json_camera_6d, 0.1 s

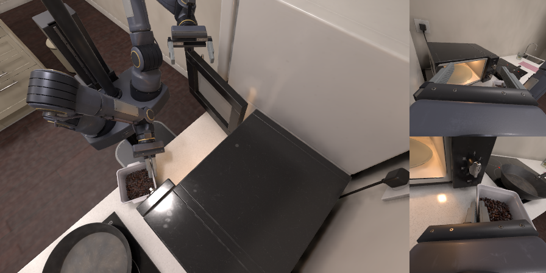R -198 143 743, 19 98 -5, -89 15 -44, 7. L -37 -240 603, 14 91 -39, -98 9 -16, 110. Camera 1699, -1 -46 -89
{"right": {"position": [-0.198, 0.143, 0.743], "rotation": [0.420, -0.129, -0.898, -0.887, 0.148, -0.436], "gripper": 0.007}, "left": {"position": [-0.037, -0.240, 0.603], "rotation": [0.109, -0.407, -0.907, -0.983, 0.088, -0.158], "gripper": 0.110}}

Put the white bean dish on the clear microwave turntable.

{"right": {"position": [-0.198, 0.122, 0.718], "rotation": [0.428, -0.136, -0.893, -0.884, 0.143, -0.445], "gripper": 0.000}, "left": {"position": [-0.038, -0.240, 0.603], "rotation": [0.108, -0.408, -0.907, -0.984, 0.089, -0.157], "gripper": 0.110}}
